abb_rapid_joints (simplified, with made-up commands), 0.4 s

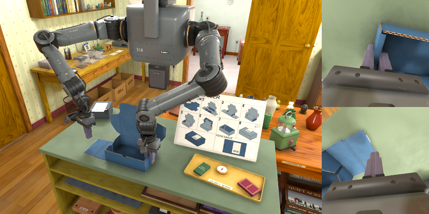R joints 83 48 -123 112 -55 -16 -11, 361 -252 66, -2 2 -100, -32 -95 -1, 0. L joints 75 20 -116 96 -62 -16 -16, 379 102 29, -3 3 -100, -2 -100 -3, 13. Torso joints 754. Base. Camera 1139 438 763, -82 -31 -47, -35 94 1
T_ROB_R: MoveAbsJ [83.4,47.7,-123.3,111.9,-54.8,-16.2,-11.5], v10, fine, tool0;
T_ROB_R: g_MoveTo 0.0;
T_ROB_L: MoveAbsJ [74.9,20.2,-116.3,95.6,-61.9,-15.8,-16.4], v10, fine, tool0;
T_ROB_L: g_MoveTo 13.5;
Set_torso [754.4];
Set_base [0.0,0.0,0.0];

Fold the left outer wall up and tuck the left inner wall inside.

T_ROB_R: MoveAbsJ [79.0,46.7,-123.8,108.0,-51.6,-19.3,-31.8], v100, fine, tool0;
T_ROB_R: g_MoveTo 0.1;
T_ROB_L: MoveAbsJ [74.6,19.4,-116.6,94.7,-62.6,-15.8,-16.0], v10, fine, tool0;
T_ROB_L: g_MoveTo 8.5;
Set_torso [753.6];
